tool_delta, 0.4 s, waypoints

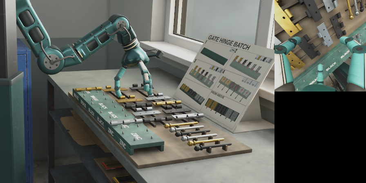R 22 390 1439, 15 91 -38, -62 -21 -76, 121, tips 0 -68 152, 59 34 153, -60 35 152. Base. Camera 476, 1 26 96, 100 -5 0

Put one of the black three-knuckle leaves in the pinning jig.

R510498503501500500501t500500500i500500500m500500500 B500500500
